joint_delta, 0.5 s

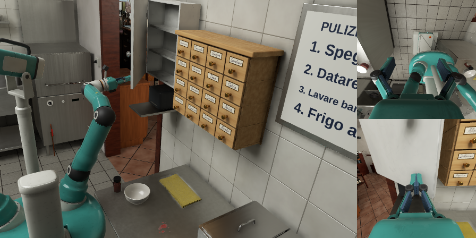R joints 0 -20 110 -119 90 -90, 265 -550 1472, 1 -99 16, -100 -1 0, 0. L joints -24 16 56 -20 115 17, 414 197 1323, 0 0 -100, 0 -100 0, 96. Torso joints 575. Camera -1155 73 1943, 75 -52 -41, -54 -84 8

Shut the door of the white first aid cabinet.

R775464459511232565500 L500500500499500500500
